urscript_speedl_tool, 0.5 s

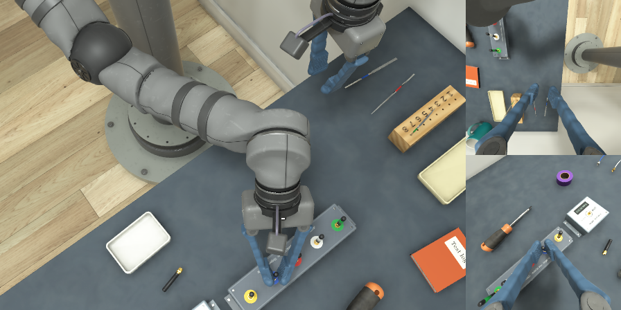R 68 745 87, 4 81 -58, -100 -2 -8, 6. L 143 605 376, 0 100 0, -48 0 88, 22. Camera 821, 0 93 37, 100 0 0

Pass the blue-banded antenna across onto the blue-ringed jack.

speedl(in_tool([-0.001, -0.001, -0.002, -0.13, 0.00, 0.20]), a=5) # right
rq_move(211) # right
speedl(in_tool([0.000, 0.000, 0.000, 0.00, 0.00, 0.00]), a=5) # left
rq_move(210) # left
